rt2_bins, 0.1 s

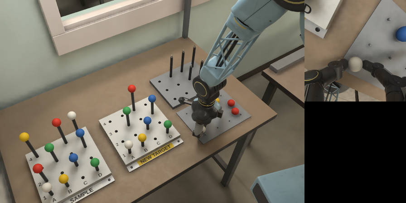R 496 236 844, 4 -5 -100, 74 -67 6, 25, tips 0 -25 175, 30 113 166, 0 23 178, -30 112 167. Base. Camera -72 576 1762, 63 -15 -76, -25 -97 -2

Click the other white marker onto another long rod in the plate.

0 133 128 144 128 128 130 238 128 128 129 128 126 129 128 129 129 128 126 129 128 128 128
